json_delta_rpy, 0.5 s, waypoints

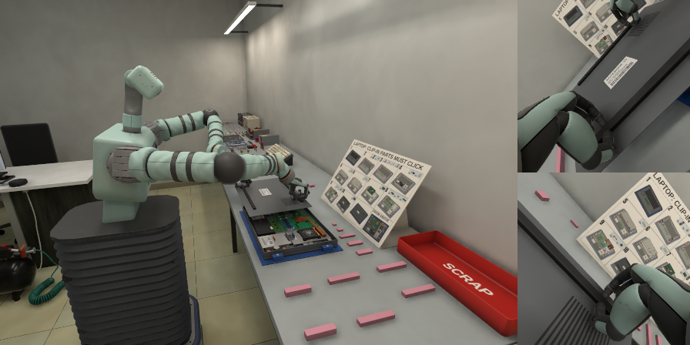R 678 -151 63, 6 0 -100, 100 0 6, 2, tips 15 29 90, 15 49 92, 5 37 53. L 486 51 64, 5 1 -100, -100 0 -5, 2, tips 15 -28 90, 16 -48 92, 5 -38 53. Base. Camera 278 -1110 534, 22 92 -32, 97 -25 -3

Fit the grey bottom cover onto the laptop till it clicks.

{"right": {"position": {"x": 2.1, "y": -144.5, "z": -3.9}, "rotation": {"roll": -0.2, "pitch": 0.2, "yaw": -0.1}, "grip": 0.00, "thumb": {"thumb_x": 2.0, "thumb_y": 16.3, "thumb_z": -10.5}, "index": {"index_x": 4.1, "index_y": -16.8, "index_z": -11.4}, "middle": {"middle_x": 0.0, "middle_y": 0.0, "middle_z": -0.1}}, "left": {"position": {"x": 2.5, "y": -143.6, "z": -3.5}, "rotation": {"roll": -0.2, "pitch": -0.1, "yaw": -0.1}, "grip": 0.00, "thumb": {"thumb_x": 1.9, "thumb_y": -18.0, "thumb_z": -10.8}, "index": {"index_x": 3.8, "index_y": 17.5, "index_z": -12.7}, "middle": {"middle_x": 0.0, "middle_y": -0.1, "middle_z": 0.0}}, "base": {"forward": 0.0, "left": -0.2, "turn_left": 0.0}}
